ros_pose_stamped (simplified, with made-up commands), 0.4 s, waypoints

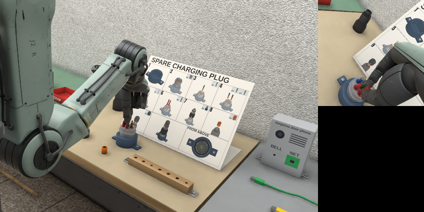R 508 19 106, 0 0 -100, 97 26 0, 0, tips 20 43 148, 22 68 150, 8 55 76, -13 51 68. Camera -284 -412 504, 86 36 -36, 42 -90 12
pose: {position: {x: 0.5078, y: 0.0190, z: 0.1058}, orientation: {x: 0.607, y: 0.794, z: -0.001, w: 0.001}}
gripper: {position: 0.0000}
thumb: {thumb_x: 0.0199, thumb_y: 0.0429, thumb_z: 0.1485}
index: {index_x: 0.0220, index_y: 0.0681, index_z: 0.1503}
middle: {middle_x: 0.0083, middle_y: 0.0545, middle_z: 0.0761}
ring: {ring_x: -0.0134, ring_y: 0.0515, ring_z: 0.0676}

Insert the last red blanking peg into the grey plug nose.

gripper: {position: 0.0089}
thumb: {thumb_x: 0.0198, thumb_y: 0.0348, thumb_z: 0.1485}
index: {index_x: 0.0205, index_y: 0.0770, index_z: 0.1503}
middle: {middle_x: 0.0083, middle_y: 0.0545, middle_z: 0.0791}
ring: {ring_x: -0.0134, ring_y: 0.0500, ring_z: 0.0716}
